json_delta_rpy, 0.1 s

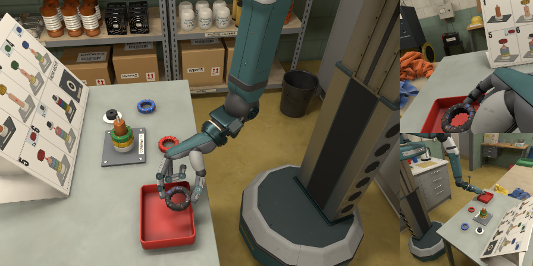R 650 221 66, 38 69 -61, 87 -49 0, 33, tips 15 13 124, 15 77 125, 6 45 63. Camera 746 594 614, -26 -67 -69, -93 36 0

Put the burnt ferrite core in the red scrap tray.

{"arm": {"position": {"x": 1.7, "y": 3.9, "z": -7.3}, "rotation": {"roll": 0.0, "pitch": 0.0, "yaw": 0.3}, "grip": 0.19}}
